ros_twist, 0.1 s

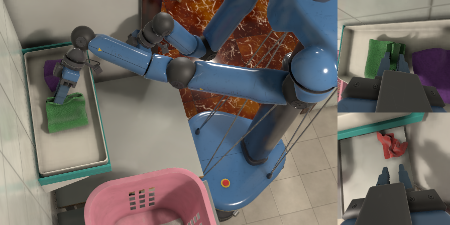R 538 -152 1127, 62 0 -79, 0 -100 0, 26. L 777 -15 1185, 50 43 -75, 0 -87 -50, 21. Base. Camera 680 728 2514, -16 -41 -90, -97 24 6

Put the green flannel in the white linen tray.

right_twist: {linear: {x: 0.000, y: 0.000, z: 0.000}, angular: {x: 0.00, y: 0.00, z: 0.00}}
right_gripper: {position: 0.026}
left_twist: {linear: {x: -0.001, y: -0.010, z: 0.021}, angular: {x: 0.00, y: 0.00, z: 0.00}}
left_gripper: {position: 0.026}
cmd_vel: {linear: {x: 0.000, y: 0.000}, angular: {z: 0.00}}
